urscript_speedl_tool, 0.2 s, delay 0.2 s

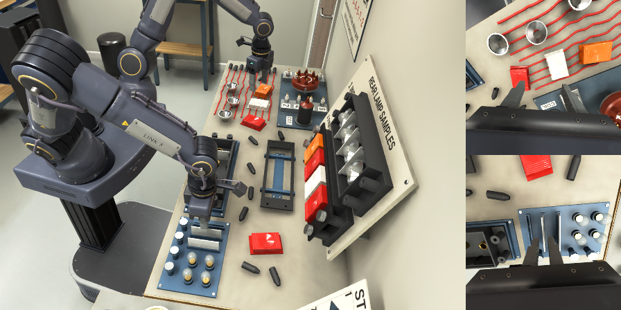R -56 691 512, 0 100 1, -14 1 -99, 16. L 111 640 1115, 0 100 0, 62 0 78, 68. Base. Camera 773, 1 67 74, 100 -2 0

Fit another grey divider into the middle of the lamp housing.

speedl(in_tool([0.000, 0.000, 0.000, 0.00, 0.00, 0.00]), a=5) # right
rq_move(217) # right
speedl(in_tool([0.000, 0.000, 0.000, 0.00, 0.00, 0.00]), a=5) # left
rq_move(98) # left
set_base([0.000, 0.000, 0.00])
